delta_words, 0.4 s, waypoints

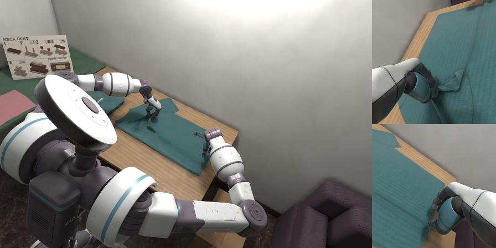R 306 1151 876, -9 98 -16, 47 18 86, 36, tips 21 30 153, 30 86 155, 6 86 155. L -71 1187 1173, -28 95 -9, -91 -30 -29, 0, tips 22 -54 151, 29 -71 154, 6 -67 153. Base. Camera 2027, 11 72 69, 99 -15 0

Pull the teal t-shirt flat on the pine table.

R right 0 close 1t500500500i500499500m500499500 L right 1 down 18 away 2 tipnear 1 ccw 2 tipleft 3t503480492i500518493m500504498 B500500500
